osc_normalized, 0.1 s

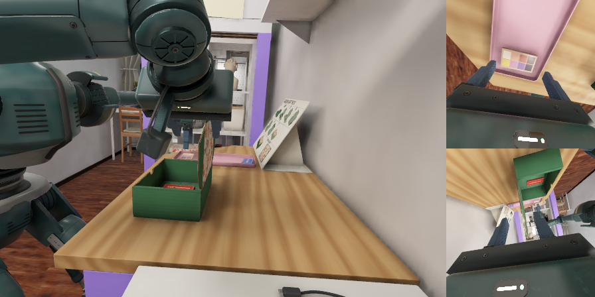R 533 -139 224, -12 81 -57, -99 -15 0, 52. L 324 424 71, -2 0 -100, 19 -98 0, 98. Base. Camera 648 -515 285, -18 96 -23, 98 20 5

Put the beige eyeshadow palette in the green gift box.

[0.000, 0.000, 0.000, 0.000, 0.000, 0.000, 0.05, -0.001, 0.007, -0.001, 0.000, 0.000, 0.000, -0.78, 0.000, 0.000, 0.000]
